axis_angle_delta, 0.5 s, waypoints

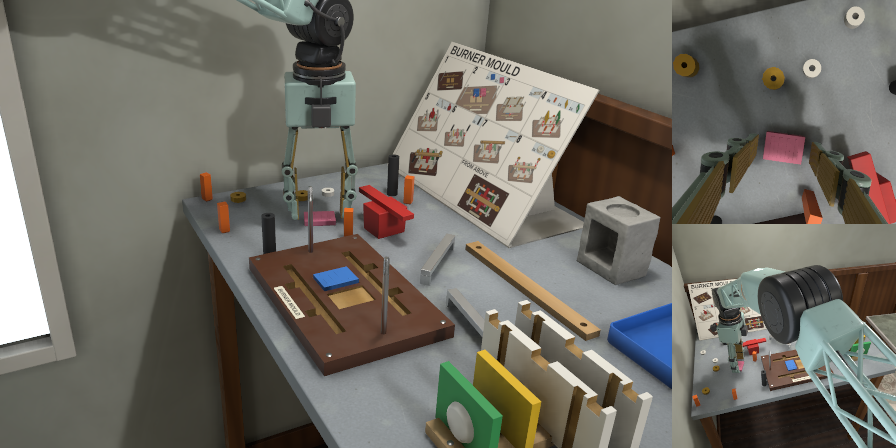R 1028 320 35, 0 0 -100, 94 -34 0, 78. Base. Camera 580 -729 571, 37 81 -45, 91 -41 0

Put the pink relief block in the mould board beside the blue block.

position: 0.0 0.0 -0.5; rotation: -0.01 0.01 -1.00 0.5; gripper: 4.5
